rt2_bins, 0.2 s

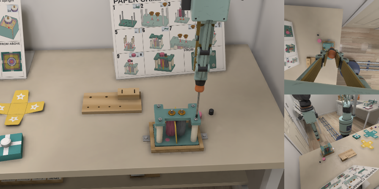R 494 -698 287, -1 0 -100, -100 8 1, 29. Base. Camera -322 -510 869, 77 -3 -63, -5 -100 0

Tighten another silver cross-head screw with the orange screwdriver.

0 129 127 128 128 128 66 226 128 128 128
